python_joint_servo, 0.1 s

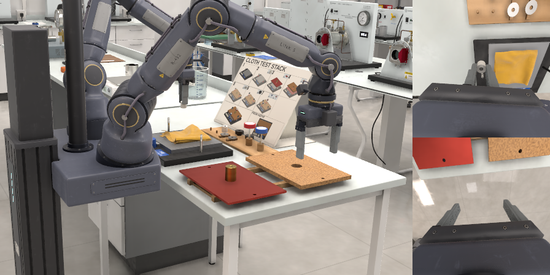R joints 38 26 9 79 -23 67 -112, 447 -498 161, 0 0 -100, 100 0 0, 100. L joints 12 24 16 105 -32 56 15, 442 241 141, 1 0 -100, -12 -99 0, 20. Torso joints 525. Base. Camera -478 -1538 593, 48 83 -28, 87 -49 2
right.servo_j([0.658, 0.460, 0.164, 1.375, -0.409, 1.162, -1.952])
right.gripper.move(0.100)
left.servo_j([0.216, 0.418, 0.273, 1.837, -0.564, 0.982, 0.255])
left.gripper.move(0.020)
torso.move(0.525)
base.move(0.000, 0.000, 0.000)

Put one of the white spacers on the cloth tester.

left.servo_j([0.206, 0.311, 0.248, 2.020, -0.559, 0.910, 0.379])
left.gripper.move(0.012)
